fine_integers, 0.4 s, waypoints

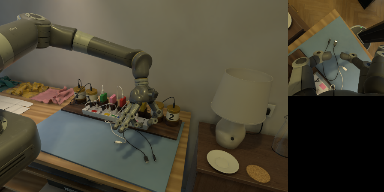R 521 -220 169, -32 -24 -92, -76 64 10, 22, tips 0 -24 158, 30 124 158, 0 21 160, -30 125 157. Base. Camera -74 -423 627, 84 30 -45, 36 -93 4
52091,-21996,16916,11787,-24657,1157,2165,0,-2368,15844,3034,12374,15792,0,2127,16037,-3034,12485,15690,0,0,0

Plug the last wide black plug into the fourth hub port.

50766,-22579,7147,9321,-24153,1627,2159,0,-2357,15849,3034,12512,15696,0,2169,16057,-3034,12485,15703,3,0,-1
